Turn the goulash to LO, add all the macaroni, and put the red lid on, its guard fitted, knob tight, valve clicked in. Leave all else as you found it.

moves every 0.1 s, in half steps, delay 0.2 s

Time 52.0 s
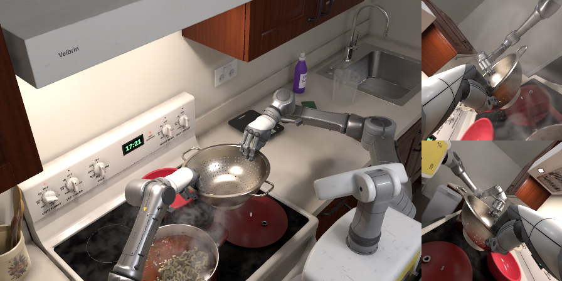C538 R533755559466587464441450437000t517542633i525555635m506555635r489556631e640735561 L489755513534587535440549437000t517457633i525445636m505445636r489442631e446754400

Rt497541476 Lt507454471 B500494500
Rt497541477 Lt507454471 B500486500
Rt497541477 Lt507454471 B500477500
Rt497541477 Lt507454471 B500469500
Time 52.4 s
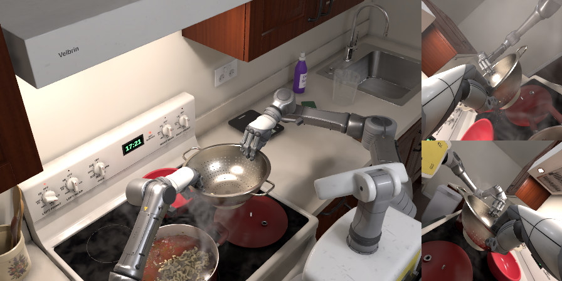C538 R534754560466587464440450437000t517542633i525555635m506555635r489556631e642735563 L490755515534587536440549437000t517457633i525445636m505445636r489442631e448754402

Rt497541477 Lt507454471 B500463500
R506498502t497541477 Lt507454471 B500457500
Rt497541477 Lt507454471 B499451500
Rt497541477 Lt507454471 B499446500
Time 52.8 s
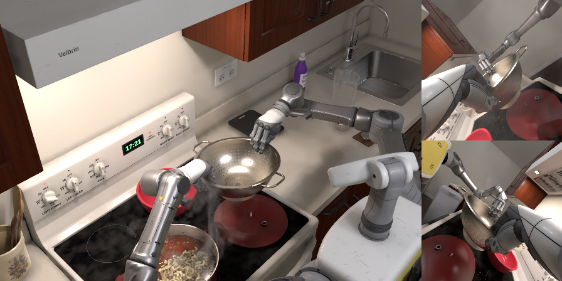C538 R548755574466587464440450437000t517542633i525555635m506555635r489556631e653735574 L504755529534587535440549437000t517457633i525445636m505445636r489442631e459754414

Rt497541477 Lt507454471 B500442500
Rt497541477 Lt507454471 B500438500
Rt497541477 Lt507454471 B500436500
Rt497541477 Lt507454471 B500434500
